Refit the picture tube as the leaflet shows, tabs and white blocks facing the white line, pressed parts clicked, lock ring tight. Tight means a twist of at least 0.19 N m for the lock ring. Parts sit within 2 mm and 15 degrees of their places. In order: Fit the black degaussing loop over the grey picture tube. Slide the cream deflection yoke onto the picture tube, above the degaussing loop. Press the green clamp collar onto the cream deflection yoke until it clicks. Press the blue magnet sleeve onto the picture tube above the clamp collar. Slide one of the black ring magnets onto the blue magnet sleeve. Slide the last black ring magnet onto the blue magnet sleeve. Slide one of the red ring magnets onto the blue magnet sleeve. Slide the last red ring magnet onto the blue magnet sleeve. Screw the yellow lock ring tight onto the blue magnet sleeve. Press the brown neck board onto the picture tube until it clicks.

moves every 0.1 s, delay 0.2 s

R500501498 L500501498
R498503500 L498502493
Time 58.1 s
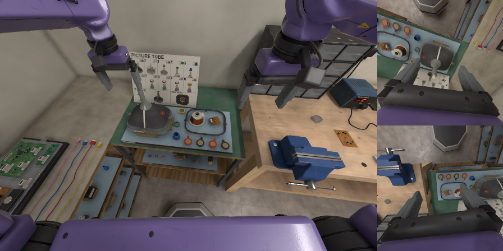C555 R543568309500600500400500498094e609531259 L440582342500600500400500498094e418512260

R496508504 L496503485
R491517511 L490506470
R485528519 L484510453
R480537526 L482511447e470497466
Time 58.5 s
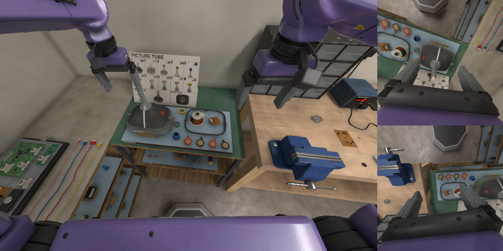C555 R541570310500600500400500498094e608531260 L439583339500600500400500498094e417511257

R477543530 L484511451e455509474
R478540527 L489508465e455516488
R483532522 Le467515499
R489522515
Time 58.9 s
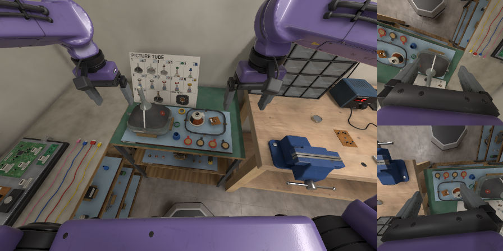C555 R536581319501600499400500498094e604532269 L434586325500600500400500498094e406511246

hold
hold
hold
hold
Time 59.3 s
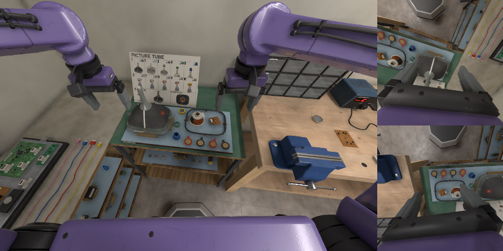C555 R533586323500600500400500497094e602534272 L434586323500600500400500498094e401513245

hold
hold
hold
L500500498
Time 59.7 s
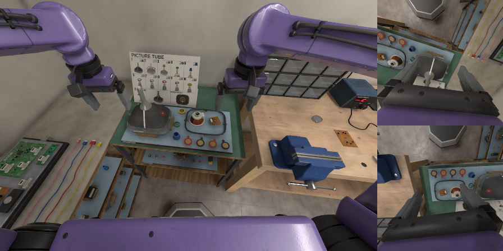C555 R533586323500600500400500498094e602534272 L434586323500600500400500498094e401513245

R500501497 L500500497
L500501497
L500501497
hold
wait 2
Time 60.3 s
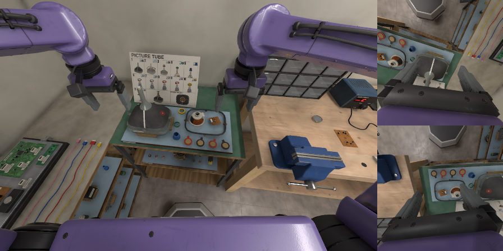C555 R533586322500600500400500498094e602534272 L434586323500600500400500498094e401513245

B505500496
B518500487
B534499475
R502503504 B546499466
R502504505499501500500 B549498464
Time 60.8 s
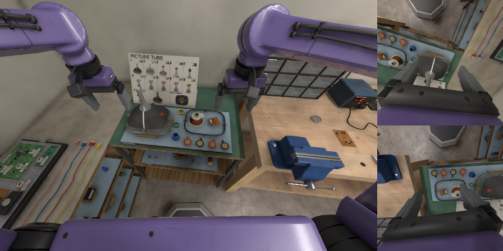C555 R533586323500600501400500498094e603534275 L434586323500600501400500498094e402514250

B543499469
L500500501 B530499479
R499500500500500500500 L499500500
hold
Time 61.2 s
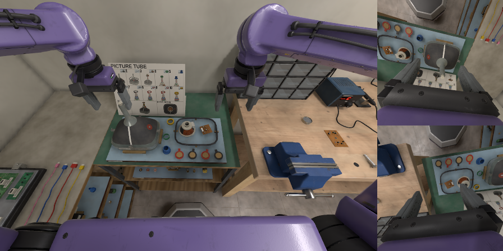C555 R533586325500600500400500498094e601534276 L434586325500600500400500498094e402514251

hold
hold
hold
L501502503500500500500
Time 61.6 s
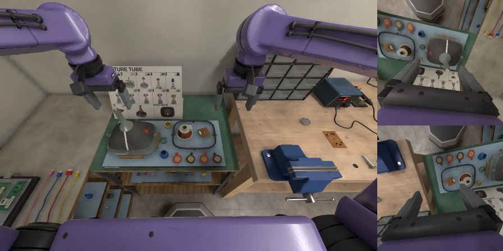C554 R533586325500600500400500498094e601534277 L434586326500600500400500498094e402514251

hold
L500499498
hold
hold
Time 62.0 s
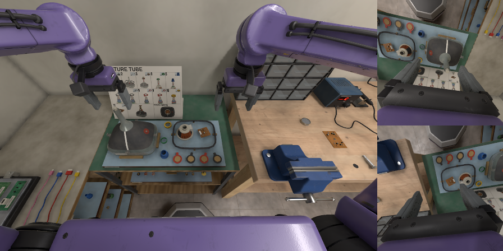C555 R533586325500600500400500498094e601534276 L434586325500600500400500498094e402514249

hold
hold
hold
hold
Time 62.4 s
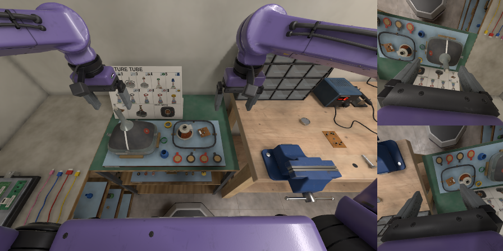C555 R533586325500600500400500498094e601534276 L434586325500600500400500498094e402514249

R500506503500500500460 L508504499500500500460
R500514507500500500460 L518509500500500500460
R500530515500499500460 L536520501500499500460
R501544523500499500464e498519519 L551530503500499500464
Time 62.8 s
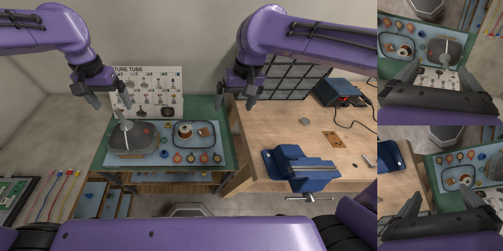C555 R533587326500600500400500498058e601534277 L436587325500600500400500498058e403513250

R501558529e496526525 L561544506
R501566534500499500500e494531528 L563556510500499500500
R500571536e491533529 L558566514
R500573537501498500500e489535529 L551573518500499499500
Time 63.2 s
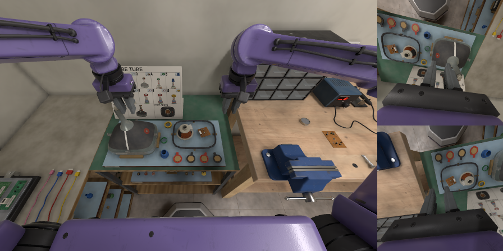C555 R533600332500600500400500497022e599541284 L449596327499600500400499497022e412512260

R500574537e487536528 L544578521
R500574536e485538527 L539581523501498499500
R500571535501499501500e484538525 L535581523
R500566532e483536522 L531576522
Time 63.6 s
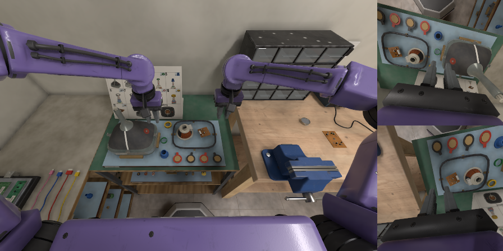C555 R532624344501600499400501496022e595551292 L466620333499600499400499496022e425519276

R500553526501499501500e485529517 L525563518501499499500
R500538519501499500500e488522512 L519546513
R500522511 L511528508
hold
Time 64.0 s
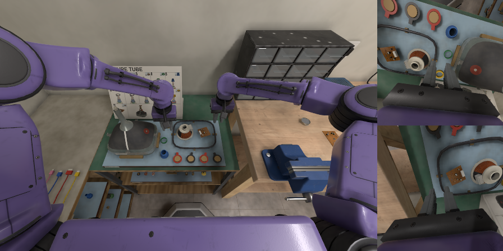C555 R532642352500600499400500495022e590560298 L474641338499600499400499494022e435530289

hold
hold
hold
hold
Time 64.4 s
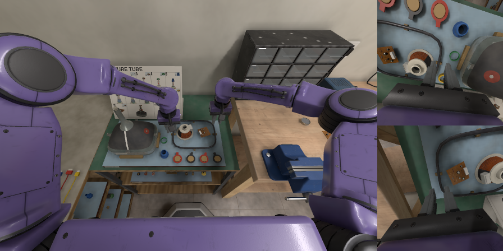C555 R532644354500600500400500494022e589562299 L475644340500600500400500494022e437533291

hold
hold
hold
R499499501 L500499501
L500499502
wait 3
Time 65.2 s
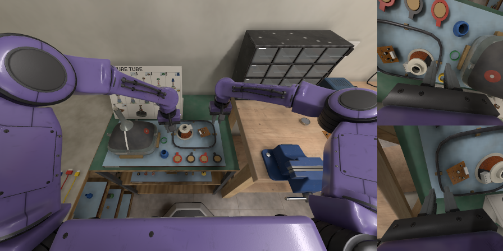C555 R532644354500600500400500494022e589562299 L475644340500600500400500494022e437533291

R500500500
hold
R500501500 L500501500
R500507500 L500507499
R500515500 L500515499
R500528500500499500500 L500528498
R500538499 L500537498
